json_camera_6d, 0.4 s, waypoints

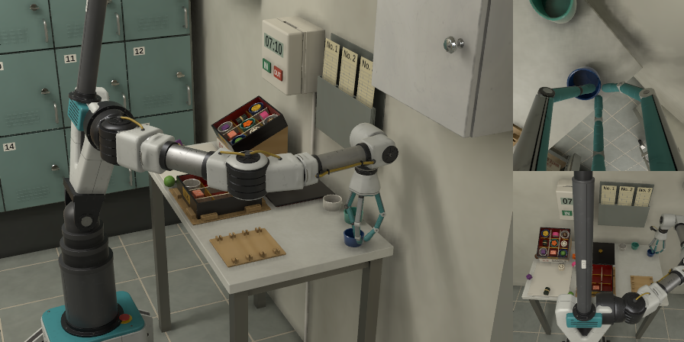R 289 183 2003, 0 91 42, 61 34 -72, 14, tips 0 -13 199, 12 7 200, -11 7 200. Base. Camera 1047, 0 -90 -43
{"arm": {"position": [0.289, 0.183, 2.003], "rotation": [0.795, -0.256, 0.551, 0.607, 0.338, -0.719], "gripper": 0.014, "thumb": [0.000, -0.013, 0.199], "index": [0.012, 0.007, 0.200], "middle": [-0.011, 0.007, 0.200]}, "base": [0.000, 0.000, 0.000]}

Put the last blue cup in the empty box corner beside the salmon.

{"arm": {"position": [0.289, 0.183, 2.003], "rotation": [0.795, -0.256, 0.551, 0.607, 0.338, -0.719], "gripper": 0.000, "thumb": [0.000, -0.004, 0.200], "index": [0.003, 0.002, 0.200], "middle": [-0.003, 0.002, 0.200]}, "base": [0.000, 0.000, 0.000]}
